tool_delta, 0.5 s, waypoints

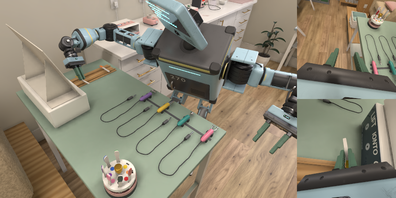R -384 611 939, 41 74 -53, -44 -35 -83, 11. L 381 513 394, -62 65 -43, -56 0 83, 47. Base. Camera 685, 0 63 77, 100 0 0

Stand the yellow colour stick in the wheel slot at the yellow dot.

R610557576497476411489 L500500500 B500500500
